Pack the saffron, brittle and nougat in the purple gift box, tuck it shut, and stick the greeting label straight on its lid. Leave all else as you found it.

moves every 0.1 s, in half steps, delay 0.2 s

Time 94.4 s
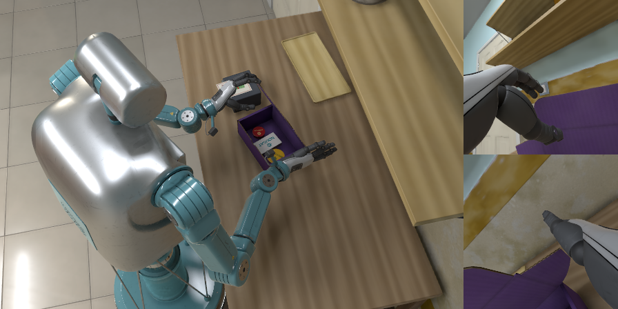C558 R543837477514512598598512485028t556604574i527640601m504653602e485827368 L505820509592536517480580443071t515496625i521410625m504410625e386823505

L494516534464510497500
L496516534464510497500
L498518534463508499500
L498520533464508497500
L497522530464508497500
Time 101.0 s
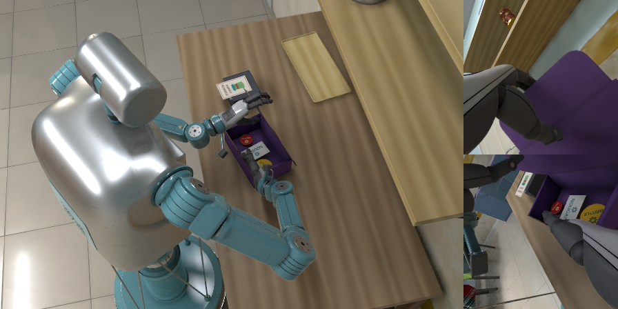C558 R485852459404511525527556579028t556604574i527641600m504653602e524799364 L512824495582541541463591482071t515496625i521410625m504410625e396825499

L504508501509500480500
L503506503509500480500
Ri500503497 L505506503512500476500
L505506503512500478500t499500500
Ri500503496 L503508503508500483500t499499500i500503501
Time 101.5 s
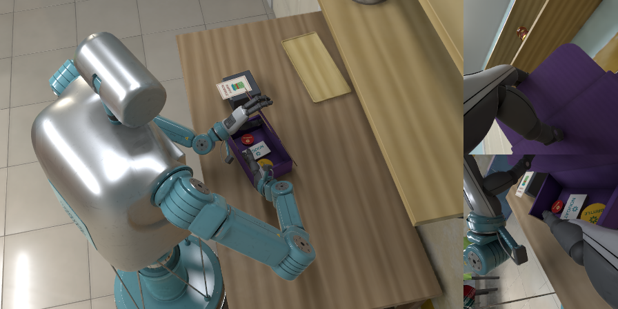C558 R485852459404512525527556579029t556604574i527641600m505654601e524799364 L514826495588519543483598492073t516497624i521408625m504410625e401824498

R498500500 L500512502508498485500
Ri500500499m498497504 L496520501508498485500
Ri500499501m498496505 L494532499i500504501
L492540498i500505501
L494548501i500506501
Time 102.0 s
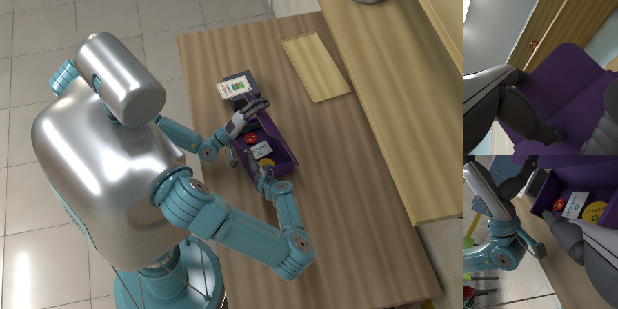C558 R485852459404512525528555579032t556604574i527644596m506657597e524799364 L513828495590502543498600499073t516497624i521407625m504410625e407823496

Rm497492509 L497552503499498506500i500508501
Rm495489513 L502552507498498510500i500510501
Rm495489513 L502544507498498508500
Rm496490511 L501538506497498505500i499506500
Rm497492509 L502536507497498505500i499505500
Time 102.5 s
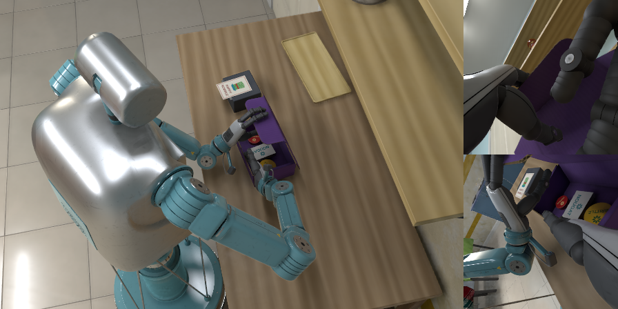C558 R485852459404512525528555579031t556604574i527643597m505655599e524799364 L512839494590505543495600498071t515496624i522411626m504410625e409824492

Rm497491510 L502530507
L502516507497498505500i499510501m500504500
Lm500505500
Li499511501
L501508506i499511501m500505500
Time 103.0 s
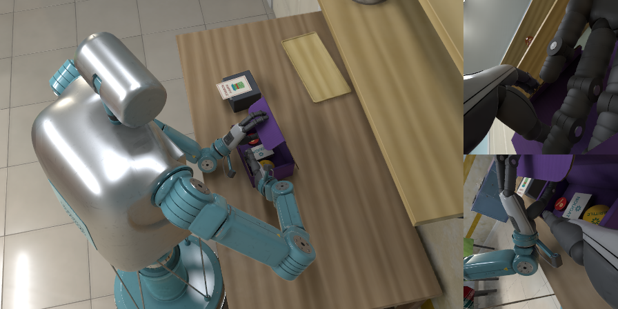C558 R485852459404512526528555579030t556604574i527643597m504653602e524799364 L512843494590507543494600497074t515496624i521407625m504407625e411824489

Rm498492508 Li499512500m500506500
hold
Li499512500
hold
hold
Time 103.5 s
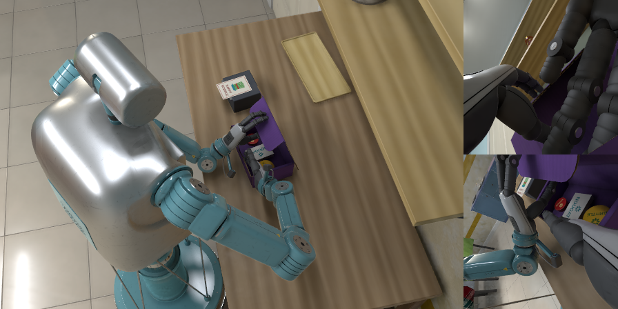C558 R485852459404512526528555579029t556604574i527643597m504653603e524799364 L512843494590507543494600497072t515496624i521409625m504409625e411824489

L502506507499500504500
L507490504499508504500m501505500
Rm499493507 L515472499497516503500
L515458496497518503500i499509501
Rm500496503 L510450494497516503500m500501500
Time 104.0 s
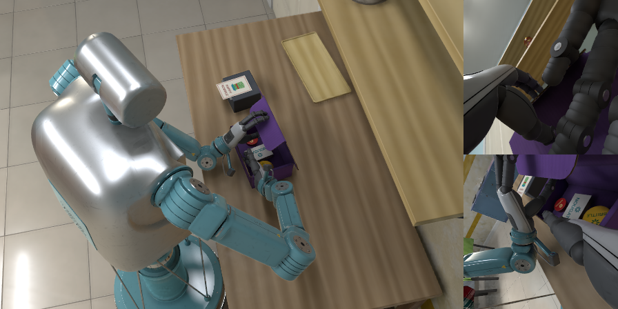C558 R485852459404512525528555579028t556604574i527643597m503651605e524799364 L513841493592508539493600497069t515496624i521412625m504412625e410824491

L501448496499510504500i499504501m500498500
R502496500m501498502 L493450496i500499500m499496500
R511478498m501499501 L483464496498502501500i500495500
R520462495500502500500m502503497 L476482496492502500500i501492499
R521468489500508498500m501506494 L476492506483506502500i501493499m500499500
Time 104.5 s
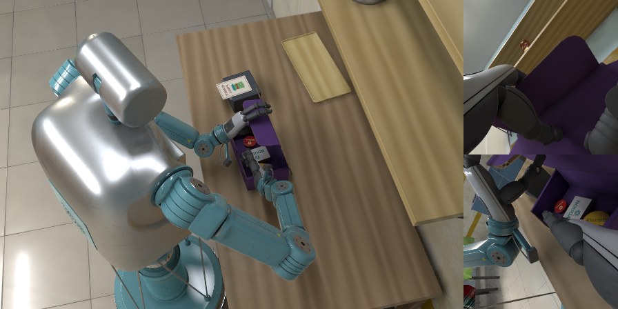C558 R485851459404511525527556579026t556604574i527643597m503647608e524799364 L514829492595510530490599497067t515496624i520418626m504411625e404822501

R517482481503518497500 L482496516476512505500
R517488473503526495500m500504496 L484496523472514505500
R520490468503532495500 L486496525468514505500
R523490466504534493500 L487498528466514506500
R522492468504534493500 L489500530466514506500
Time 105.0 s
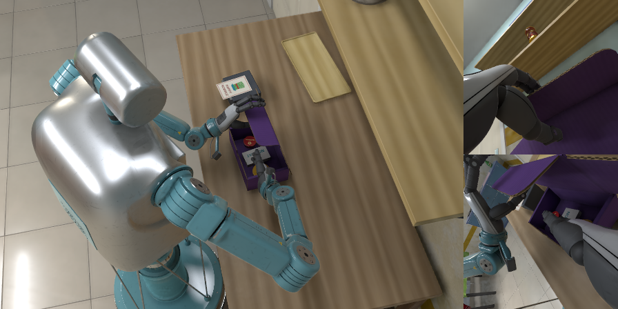C558 R491844455409514539540553574029t556604574i527643597m504653602e525793355 L509827495596519518485597479071t515496624i521410625m504410625e396821507

R522492470504534493500 L490500531468514506500
R524492471504534493500 L492500531468514506500
R526492471504534493500 L494500532467514508500
R527492474504534493500 L496502532467514508500
R530492477504534493500 L498504533465512508500
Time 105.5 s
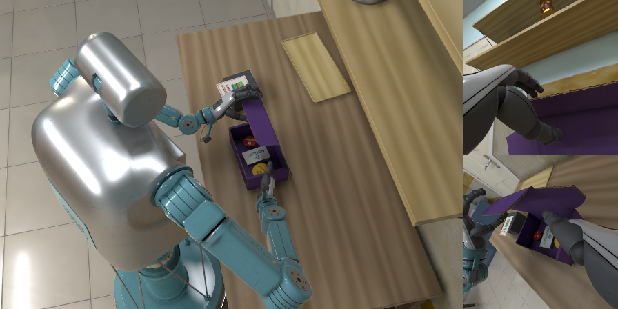C558 R498842447428519567566547559030t556604574i527643597m504653602e519789339 L506827502596528498474584452071t515496624i521410625m504410625e389817514

R533494481504534491500 L502504533465512508500
R535494490504536491500 L506504532467510508500
R538494497502534490500 L509506531467510508500e495490511
R536496505502530492500 L510506525469510507500e485526470
R533498510504528493500 L509506523471508507500e480556429
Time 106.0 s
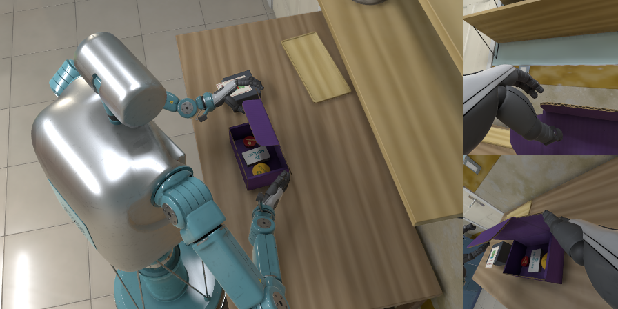C558 R509840443457522588586538533030t556604574i527643597m504654602e506792328 L507829511592531475461560431071t515496624i521410625m504410625e386812521

R531498516504528491500 L504514526471506509500e487552427
R536496521505530489500 L503514530469506509500e500526459
R538498528503534488500 L505512532467506508500
R539498532503534488500 L503512532466508506500
R541494535505534489500 L501514531465506508500
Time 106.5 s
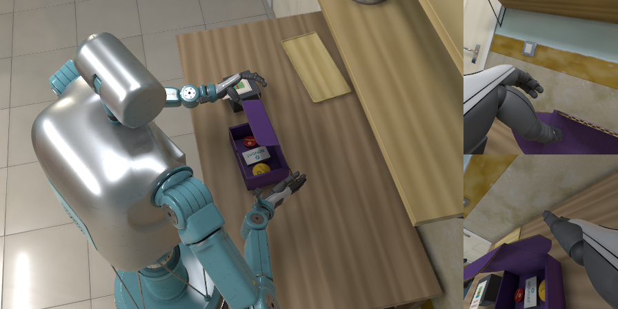C558 R520839448485521597595529508030t556604574i527643597m504654602e501802332 L508831517587529460451535420071t515496624i521410625m504410625e384820510

R545494536505532487500 L501518529465506508500
R546492538505532487500 L500518533465506508500
R548492540505532487500 L500518527463506507500
R546490540507532487500 L500516527466504506500
R540492537505528487500 L500518525469504507500
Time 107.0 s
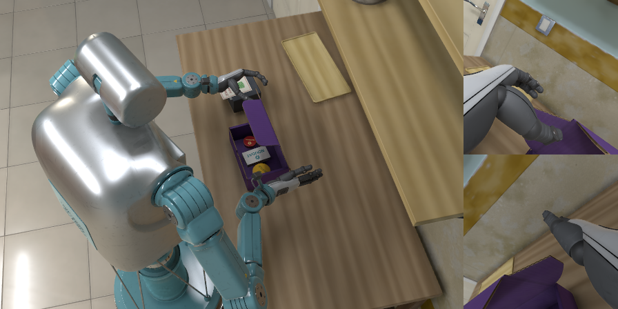C558 R533837458517517597596518480030t556604574i527643597m504654602e494817347 L508835524582519446445503417071t515496624i521410625m504410625e386816516

R528494527504520491500 L500514518476504505500
R514498512
R504498501 L500502500498500501500
R500500498
L500500500
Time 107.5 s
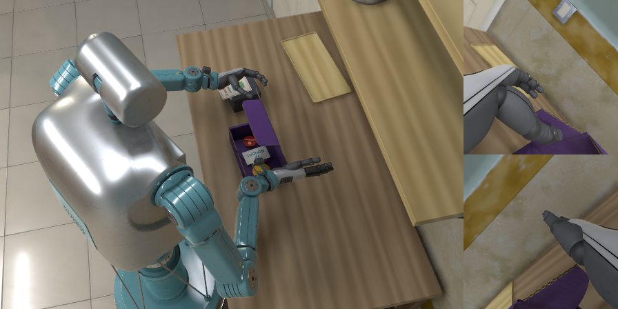C558 R540836463532512594593513466030t556604574i527643597m504654602e490823357 L508837528580512442443487419071t515496624i521410625m504410625e388814519

hold
Lt504499500i500497500
Lt529483500i501484497m500491501
Lt552457489i503470490m500473499
Lt552434470i505459480m500450486
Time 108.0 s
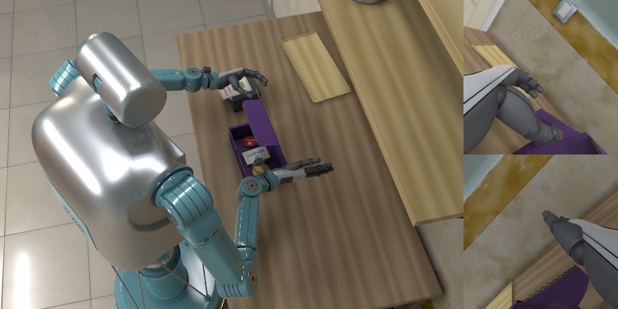C558 R540836463532512594593513466030t556604574i527643597m504654602e490823357 L508837528580512442443487419072t517496625i521408625m504410625e388813519

Lt522423455i504468481m500450477
Lt493439460i503481486m500471483
Lt483464476i501492493m501488490
Lt486485490i501493493m501495496
Lt492494497
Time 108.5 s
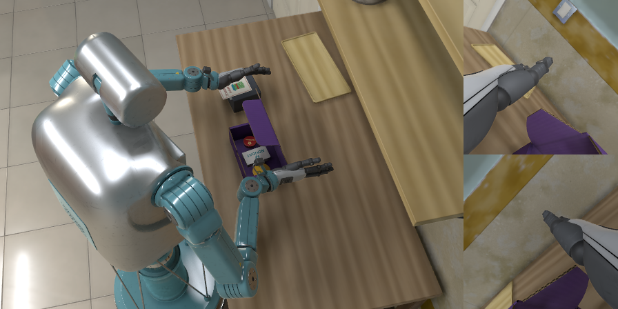C558 R540836463532512594593513466030t556604574i527643597m504654602e490823357 L508837528580512442443487419030t564402577i526362603m504352607e388813519

R498500501 L511498490t495497499i500497496m500497497
R489500503 L535496474m500498498
R485500504500502500500 L553494461
R485502503 L552496457500502500500t501501500
R478502507 L535498457
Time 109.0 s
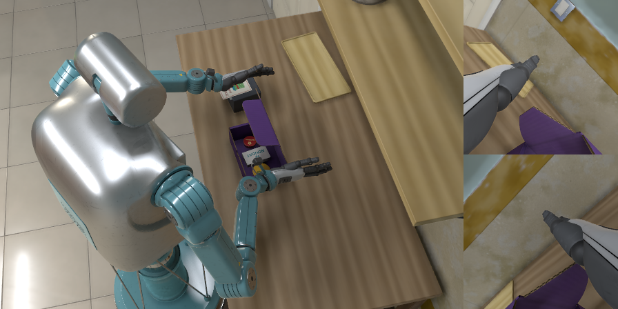C558 R539836464532512594593513466030t556604574i527643597m504654602e490823358 L513837524580512441443487419029t556396574i527357597m505347602e391813519

R467504517 L508502459t499500500
R460506519 L489506462
R464508514502500500500 L478508470498500500500
R468506506506500501500 L477504476494498499500
R468502503511502505500 L476500480488498497500
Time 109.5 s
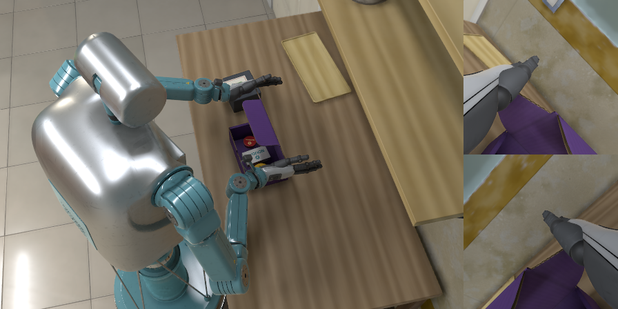C558 R531837467533512594593513465030t556604574i527643597m504654602e485826360 L517837514580512441442487419030t556396574i527357597m505346602e396814517

R465500502515504508500 L473500477484498496500
R460500505515502508500 L470502472484498496500
R454500509515502506500m500499501 L470502464483500496500e467524465
R453498517519502507500 L474500455481498495500e469526457
R455498526522504510500 L477498451479496495500m499501501e473528452
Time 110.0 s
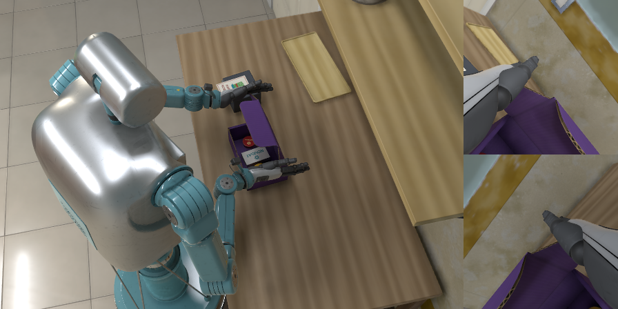C558 R521837467535503594591522465030t556604574i527643597m504654601e476828361 L509838508582502442444478420030t555396574i527357597m505346601e386819511

R458496535522504510500m501499501 L484496447475496494500m499501501e480528446
R465494541522504510500 L494494447475496494500m499501501e490526446
R476492541520504509500 L506492452479496495500m500501501e502522451
R484494533515502506500m500499501 L507494463484498496500e505516462
R489498520 L502498476492500498500e501508480
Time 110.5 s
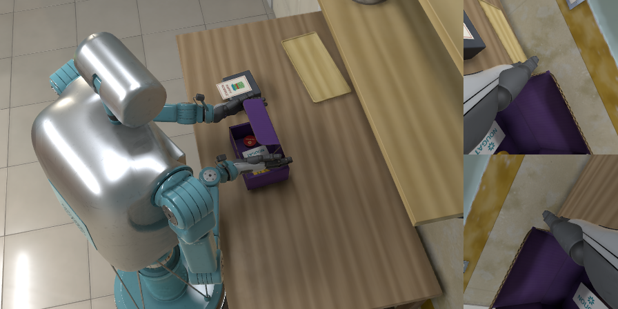C558 R511836476539487591587536467029t556604574i527643597m505653602e468831371 L505836495583487446446465424029t555396574i527357597m504347602e381826498

R491502510502498500500m499499502 L497502485e498502491
Rm498498503 L498502491498502500500e499500498
R497500503m497498504 Lm497504504
Rm496496506 Lm497504505
Lm496504505
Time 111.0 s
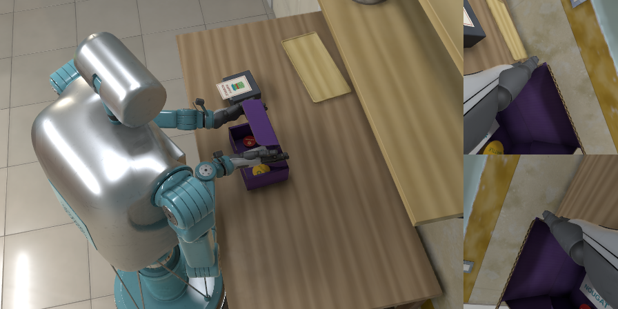C558 R510836478540485591587537468031t556604574i527643597m507656598e467831374 L505836492584485447446463425031t555396574i527356597m507344598e381826496

Rm496496505
Rm496495506 L501500494m495505506
Rm496495506 Lm495506507
R491506504503498495500m495494507 L496506491500504492500
R483512502507496487500m495495506 L489514487502504484500m495507508
R479516503509496482500m495495506 L485518484503504480500i500501501
